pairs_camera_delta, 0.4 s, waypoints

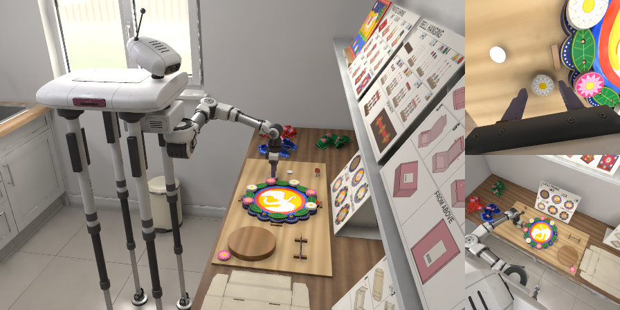R 213 87 2036, 2 90 43, -18 43 -89, 62. Base. Camera 1005, -2 -90 -43

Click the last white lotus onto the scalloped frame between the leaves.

position x=-1 y=+20 z=+10 | base forward=+0 left=+0 turn_left=+0.0
